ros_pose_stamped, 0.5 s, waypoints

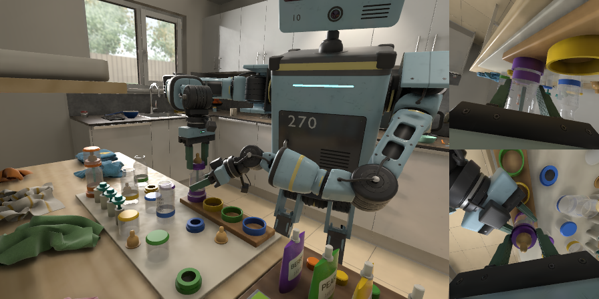R 331 -311 146, 1 0 -100, 98 -21 0, 49. L 332 -311 75, 28 -81 -51, 95 32 1, 51. Base. Camera 907 128 380, -83 -49 -25, -51 86 3
right_pose: {position: {x: 0.3310, y: -0.3114, z: 0.1455}, orientation: {x: 0.778, y: 0.629, z: 0.003, w: 0.001}}
right_gripper: {position: 0.0490}
left_pose: {position: {x: 0.3317, y: -0.3112, z: 0.0747}, orientation: {x: 0.508, y: 0.705, z: -0.284, w: 0.406}}
left_gripper: {position: 0.0506}
base: {forward: 0.0000, left: 0.0000, turn_left: 0.000}

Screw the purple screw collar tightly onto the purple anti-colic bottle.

right_pose: {position: {x: 0.3309, y: -0.3114, z: 0.1454}, orientation: {x: 0.676, y: 0.737, z: 0.000, w: 0.001}}
right_gripper: {position: 0.0600}
left_pose: {position: {x: 0.3319, y: -0.3115, z: 0.0746}, orientation: {x: 0.507, y: 0.706, z: -0.283, w: 0.406}}
left_gripper: {position: 0.0400}
base: {forward: 0.0001, left: 0.0000, turn_left: 0.000}
